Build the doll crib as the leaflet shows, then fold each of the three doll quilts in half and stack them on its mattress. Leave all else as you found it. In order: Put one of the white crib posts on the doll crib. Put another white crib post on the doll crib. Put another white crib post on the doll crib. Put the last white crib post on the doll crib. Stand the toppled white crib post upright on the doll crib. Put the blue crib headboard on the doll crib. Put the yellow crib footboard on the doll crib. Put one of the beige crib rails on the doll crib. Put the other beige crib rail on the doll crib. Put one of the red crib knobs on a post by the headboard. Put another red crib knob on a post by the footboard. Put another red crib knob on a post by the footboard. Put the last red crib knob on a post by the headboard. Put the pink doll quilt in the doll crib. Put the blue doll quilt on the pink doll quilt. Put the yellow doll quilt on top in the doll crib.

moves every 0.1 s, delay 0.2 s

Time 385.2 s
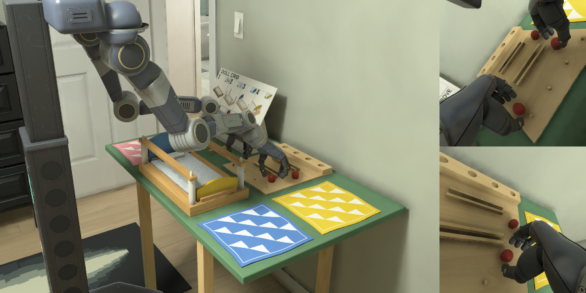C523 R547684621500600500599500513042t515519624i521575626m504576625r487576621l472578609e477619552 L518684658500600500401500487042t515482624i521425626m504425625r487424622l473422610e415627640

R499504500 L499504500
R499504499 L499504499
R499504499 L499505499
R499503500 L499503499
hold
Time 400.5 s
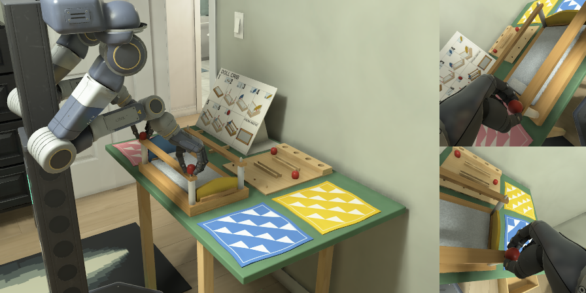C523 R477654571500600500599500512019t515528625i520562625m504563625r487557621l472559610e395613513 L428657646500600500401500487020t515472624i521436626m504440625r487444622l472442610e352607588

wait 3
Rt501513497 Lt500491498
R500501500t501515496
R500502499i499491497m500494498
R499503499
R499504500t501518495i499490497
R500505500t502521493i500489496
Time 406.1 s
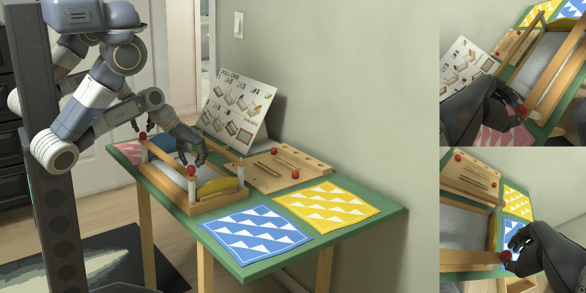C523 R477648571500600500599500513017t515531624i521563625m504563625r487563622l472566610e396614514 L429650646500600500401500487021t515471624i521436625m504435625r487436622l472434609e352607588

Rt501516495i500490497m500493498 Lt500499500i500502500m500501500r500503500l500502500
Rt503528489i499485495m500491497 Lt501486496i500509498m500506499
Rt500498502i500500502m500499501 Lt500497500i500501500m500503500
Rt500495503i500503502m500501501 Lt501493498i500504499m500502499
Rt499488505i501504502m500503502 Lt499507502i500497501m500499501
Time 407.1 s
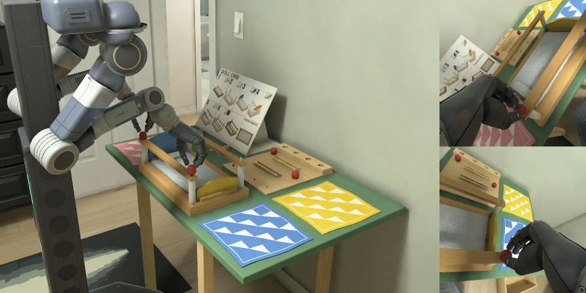C523 R477648571500600500599500513011t515534625i521560626m504559625r487561622l472563610e396614514 L429650646500600500401500487013t515467625i521440625m504439626r487439621l472437609e352607588

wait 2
R501499500t500505500i500494500m500497501r500495500l500494500 L500499499t500494500i500505500m500506500r500505500l500504500
R502497500m500496501 L500498499
Rt500505500i499493499m500495500r500495500l501493499 L500498499t500494500i500506500m500506500r500505500l500504500
Rt500505500i499494499m500494499r500495500l501494499 Lt500494500i500506500m500506500r500505500l500504500
Rt500504500i500496500m500494500r500495500l500496500 Lt500497499i500502499m500502499r500505500l500506500
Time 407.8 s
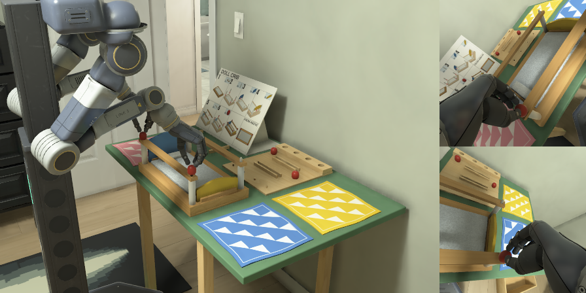C523 R478647571500600500599500513005t515537624i522556626m504558626r487557622l472559610e396615514 L429650645500600500401500487005t515463625i521443626m504444626r487443622l472440609e352607588

Rt500502500i500499500m500499500 Lt501489496i499506497m500504498
Rt501507498i500496499m500498499 Lt502482493i499510496m501505497
Rt502515495i499491497m500496498
Rt503521491i499488495m501494497 Lt501493498i500506498m500502500
Rt502513495i499491497m501497499 Lt500499500i500503499m500500501
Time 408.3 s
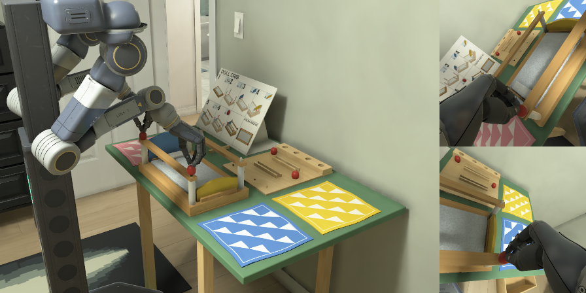C523 R478647571500600500599500513000t515541625i521552626m504552625r487551622l472553609e397615514 L428649645500600500401500487000t515456623i521447625m504450624r487449621l472447609e352607588

Rt501503499i500496498m500500501 Lt500499499
Rt501501499i500497498 Lm500501500
R500502500t500501499i500498499 L500501500
R500503500 L500502500
R500503500
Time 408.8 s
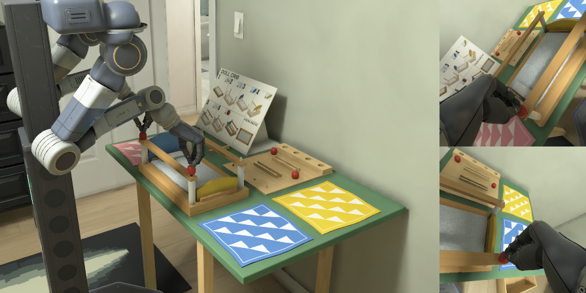C523 R478647571500600500599500513000t514542624i521550625m504550625r487551622l472553609e397615514 L429649645500600500401500487000t515457624i522447626m504450625r487449621l472447609e352607588

R500503500t501505499 L500502500
R500504500t501508498i500499500m500499500
R500505500t502515495i499495498m500498499 L500502499
R500507500t502517494i499493497m500497499 L500503500
R500508500t503518493i499491496m501497498 L500504500
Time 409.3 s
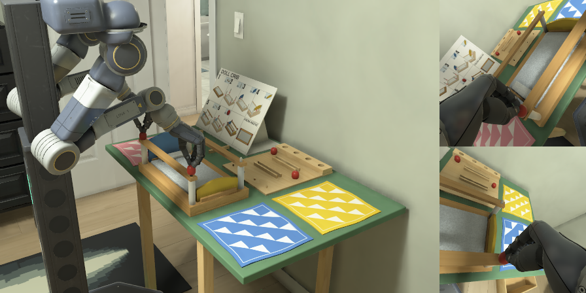C523 R478648571501600500599499513000t514541624i521549625m504549625r487551622l472553609e396615514 L429650645500600500401500487000t515458624i522448626m504450625r487449621l472447609e352607588

R499509499t503519492i499489495m501496498 Lt501489497i499506498m500502499
R499510499t503518493 L500505500t502481493i499511496m500504498
R500511499t503520492 L500506500t503479491i498512495m501504497
R500511499i497489495 L500507500499501501500t503482492
R500511499t502518492
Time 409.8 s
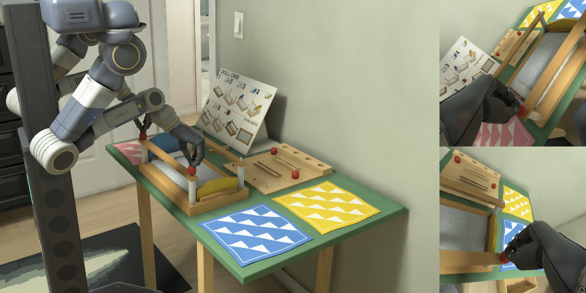C523 R478648571501600501599499513000t515545623i523550625m504549624r487551622l472553609e396614514 L429650645501600501401501487000t514456624i522449626m504451625r487449621l472447609e352607588

R499512500t502515493i497488495 L499508501t504481492m500505498
R499512500 Li500512495
R499512500t503516493 L499509501
R499513500i499486494 L499510500t504482492
R499514499t503517492 Lt503483493i499511496
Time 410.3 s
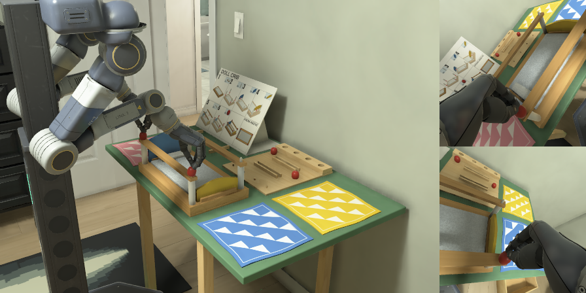C523 R478649571501600501599498513000t514547623i521553626m504550624r487551622l472553609e396614514 L429650645502600500401502487000t513455623i520449625m504450625r487449621l472447609e352607588

R499516499 L499511500i499510496
L499512500t503484493m500504498
Lt503486494i499509496
hold
Lt503485494
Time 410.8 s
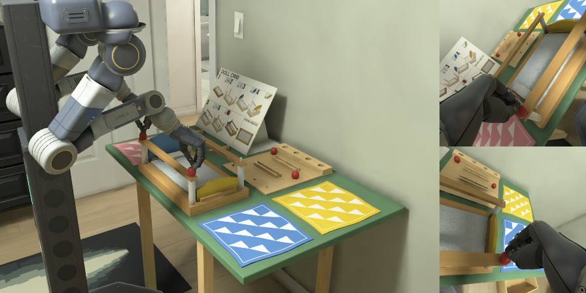C523 R478650571502600501599498513000t514548622i522552626m504549624r487551622l472553609e396614514 L429650645502600500401502487000t514455623i521449625m504451625r487449621l472447609e352607588

Lt503484493i499510496
R498515499 L499510500
R498516499 L499507500
R498517499 L499504499
L499502499t503485494i498509496
R497518499 L500499499m501504498
R497519498 L501496499
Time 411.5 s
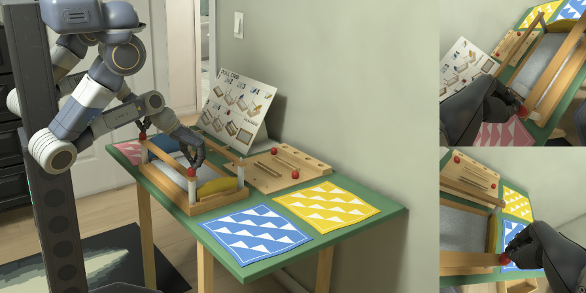C523 R478650571502600501599497513000t514548622i522552626m504549624r487551622l472553609e395614514 L428650645501600500401501487000t514454623i522449626m503451625r487449621l472447609e352607588

R497520498 L502494500i499511496
L502493500t503485494
R497521498 L503493500
L503493500t503490496i499509496m500503498
L502493500t501498499i500504499m500501500
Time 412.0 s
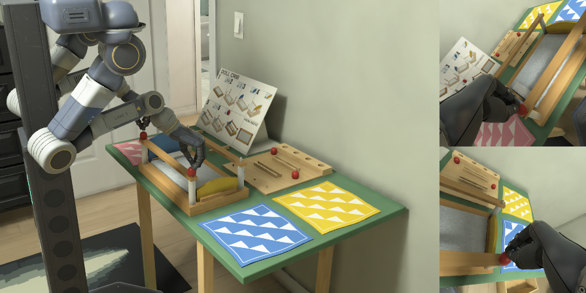C523 R478650571503600502599497513000t514548622i522552626m504549624r487551622l472553609e395614513 L428647645500600500401500487000t514454623i521448626m504450625r487449621l472447609e352607589

L502494500t501501500i500502499m500500501
L502496500m500500501
L502498500t501500499i500502499m500500499
Lt501499499m500500499
hold
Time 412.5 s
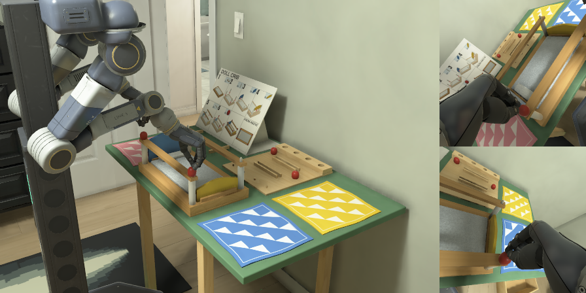C523 R478650571503600502599497513000t514548622i522552626m504549624r487551622l472553609e395613513 L428644645500600500401500487000t514457624i521450626m504450626r487449621l472447609e352608589

Lt501496499
Lm500501500
Lt501496499
L504501500t501497499
L505501500t501498499
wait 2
Lt501497498
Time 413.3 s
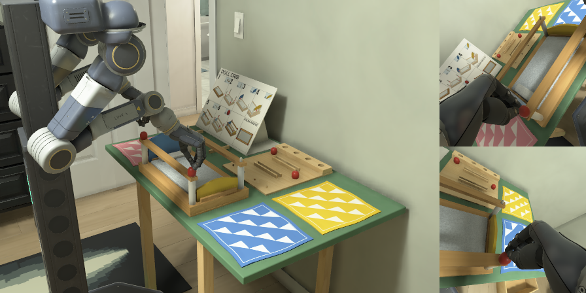C523 R478650571503600502599497513000t514548622i522552626m504549624r487551622l472553609e395613513 L429644645500600500401500487000t513459624i522451625m503450625r487449621l472447609e353609590

Li501498500
Lt501496499
R497518499
R497514498
R497509498t503516493
R498505499
R499500499
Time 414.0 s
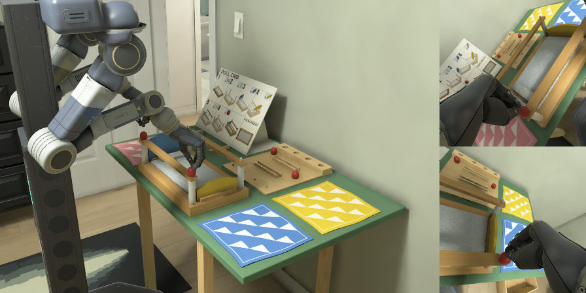C523 R478650571502600501599498513000t514547623i522552626m504549624r487551622l472553609e395614513 L429644645500600500401500487000t513458623i522451625m503450625r487449621l472447609e353609590

R499496499
R499491501i498487495 Lt500497499
R499487502t503516493
R499486502t503515493i498487495
R499486502t503514494i498488495m500496498
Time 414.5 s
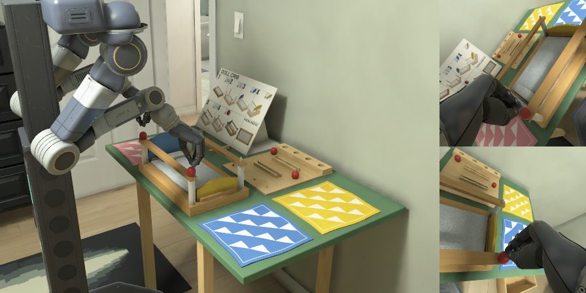C523 R477647571500600500599500513000t514547623i522552626m504550625r487551622l472553609e396615514 L429644645500600500401500487000t513458623i522451625m503450625r487449621l472447609e353609590

R499489502t503513494
hold
Rt503511495i499490496
Rt502504498i500494498m500499499
Rt501499500i500497499m500500501
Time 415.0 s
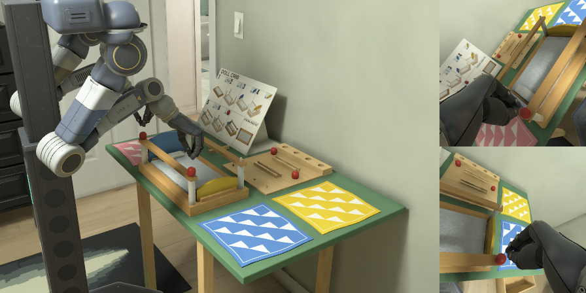C523 R477642572500600500599500513000t514546623i521552626m504550625r487551622l472553609e399617515 L429644645500600500401500487000t513458623i522451625m503450625r487449621l472447609e353609590

Ri500497499m500500501
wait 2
Rt500502499i500498499m500500499
hold
Rt500501499
B500500501
B500500508
B500500519
B500500531
Li501497501 B501500542
